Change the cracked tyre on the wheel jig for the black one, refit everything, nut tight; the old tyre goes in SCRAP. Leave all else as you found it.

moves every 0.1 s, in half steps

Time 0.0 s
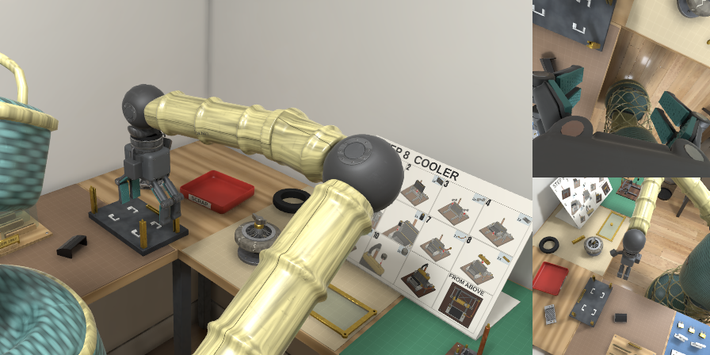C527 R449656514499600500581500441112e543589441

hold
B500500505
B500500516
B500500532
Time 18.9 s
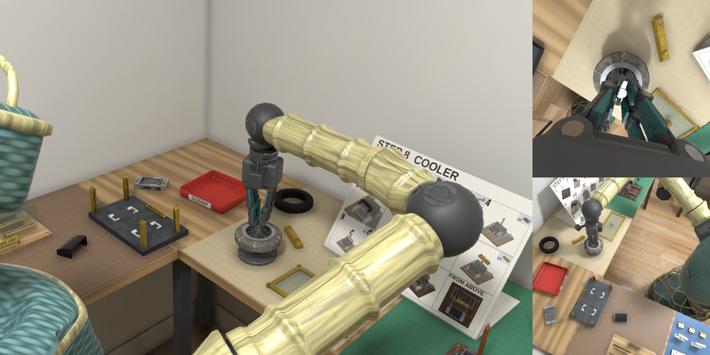C527 R506672541499600499598501479013e577607444

R502498499499398498500
R502498499499398498500
R502498499499408498500
R502498499500446500500
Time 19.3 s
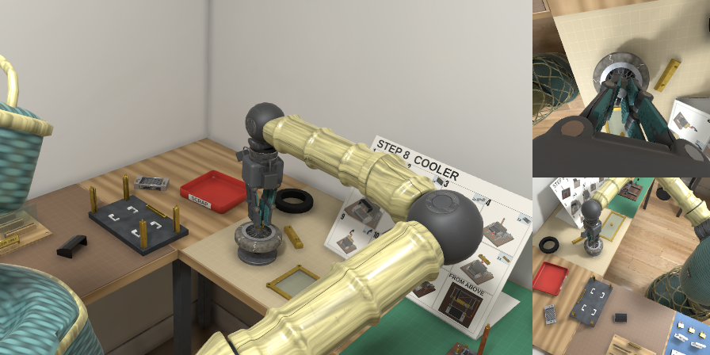C527 R506672541499600499588501547013e578611445

hold
R501498497501498497500
hold
hold
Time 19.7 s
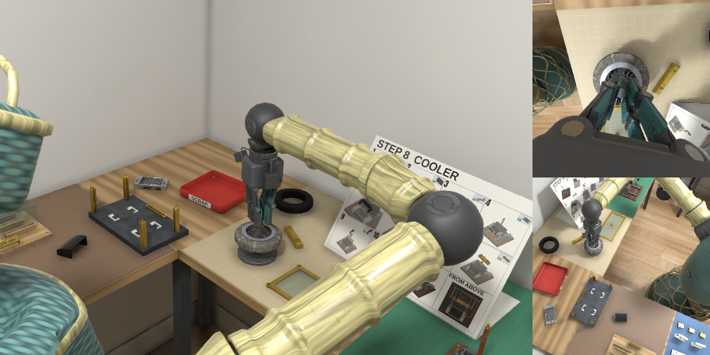C527 R506672541500600499587501550013e578612445

R504498498500502500538
hold
hold
R496500500
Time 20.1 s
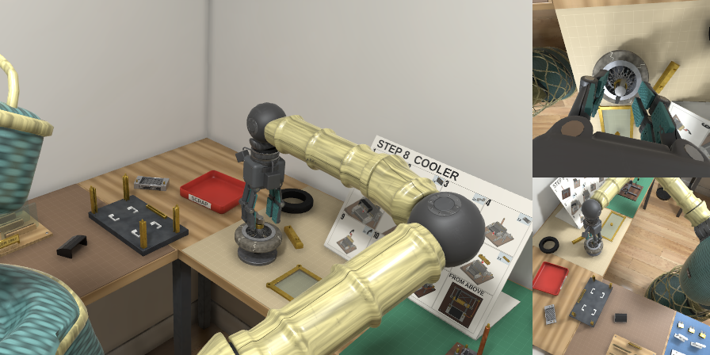C527 R507672541499600499587501549051e578612445

R496500500500510500500
R498500501500546500500
R500498500500582500500
R498498501500598500500
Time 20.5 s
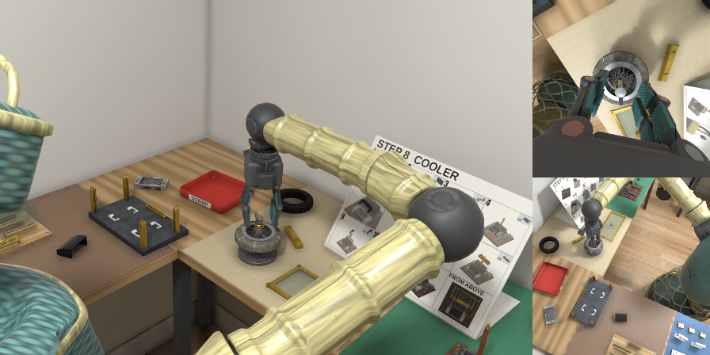C527 R506672541499600499600501508051e577610445

R498498501500602500500
R500500500500602500500e494482496
R499500498500602500500
R499498498500602500500
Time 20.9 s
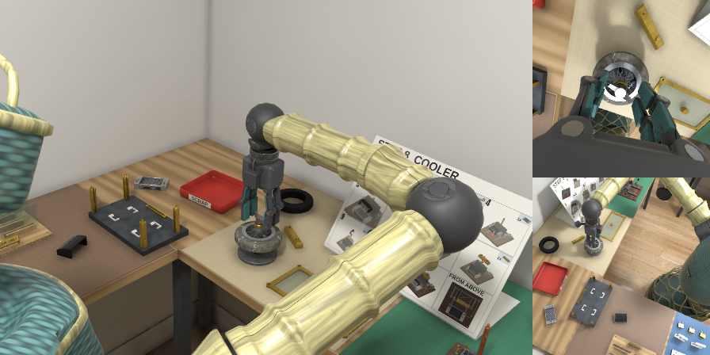C527 R506672541499600499582500443051e576605444

R498498501500602500500
R498500501500602500500
R500498500500602500500
R499498498500602500500
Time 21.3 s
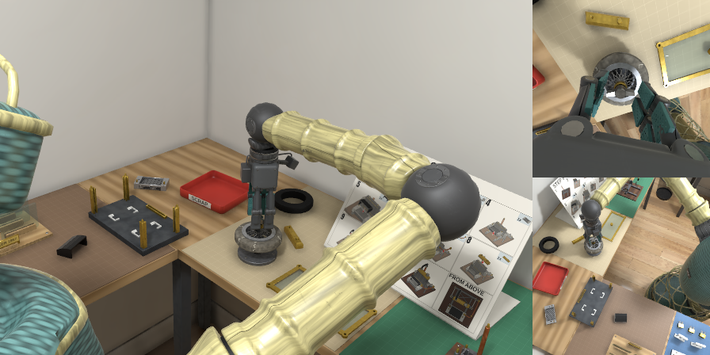C527 R507672541500600499518499402051e573599443

R499498498502600499500
R500500500502600499500
R498498501500602500500
R498498501500604500500
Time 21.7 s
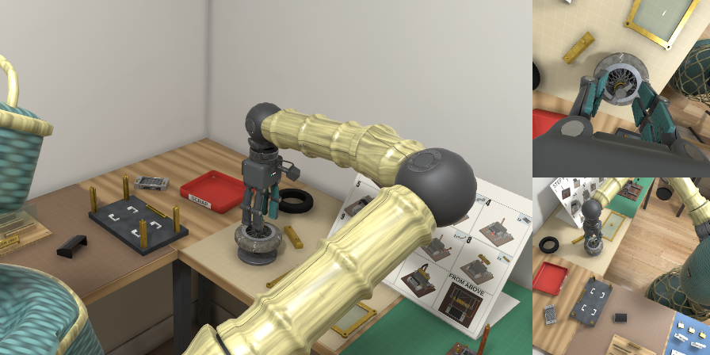C527 R507672541500600499436499423051e570592442

R498500501500606500500
R499500498500606500500
R500500500500606500500e481470495
R500498500502606499500
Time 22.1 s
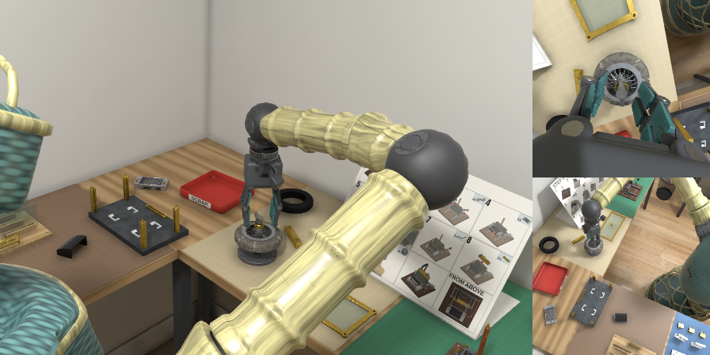C527 R506672541500600499400500494051e565585441

R500498500502606499500
R497498499500608500500
R497500499500610500500
R498500501500610500500
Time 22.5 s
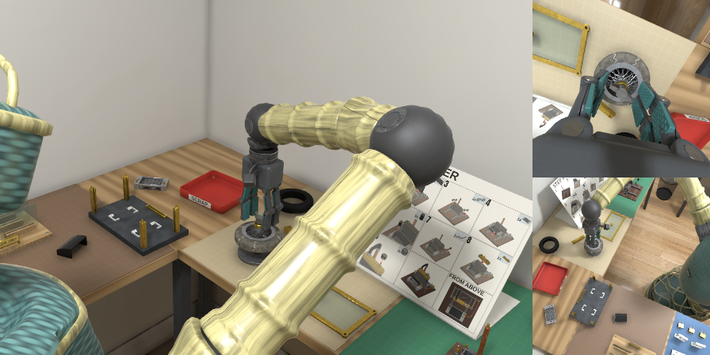C527 R506672541500600499422500562051e558576440

R500498500500612500500
R501498497502614499500
R499498498502614499500
R498498501500616500500
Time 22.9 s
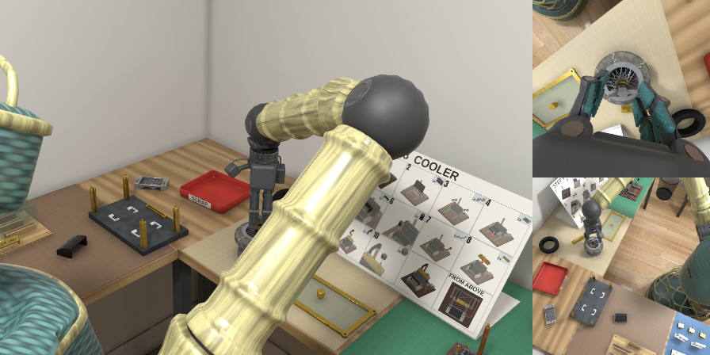C527 R507672541499600500508500600051e547565438

R496500502500616500500e421446504
R500500500500616500500
R499498498500616500500
R499500498500590500460
